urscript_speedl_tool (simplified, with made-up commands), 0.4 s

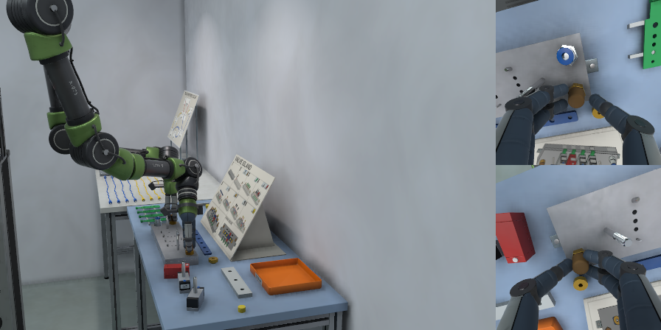R -185 593 1584, 1 100 1, -9 -1 100, 12, tips 0 -14 144, 12 15 146, -12 15 146. L -278 590 1891, 0 100 0, 1 0 100, 28, tips 0 23 145, 12 -22 147, -12 -21 146. Base. Camera 1453, 0 21 98, 100 0 0

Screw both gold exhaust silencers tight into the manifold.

right: speedl(in_tool([0.002, 0.000, 0.000, 0.01, 0.00, 0.64]), a=5)
right: rq_move(255)
right: set_thumb([0.000, -0.003, 0.002])
right: set_index([0.000, 0.000, 0.000])
right: set_middle([0.000, 0.002, 0.001])
left: speedl(in_tool([0.000, 0.000, 0.000, 0.00, 0.00, 0.00]), a=5)
left: rq_move(198)
left: set_thumb([0.000, 0.000, 0.000])
left: set_index([0.000, 0.000, 0.000])
left: set_middle([0.000, 0.000, 0.000])
set_base([0.000, 0.000, 0.000])
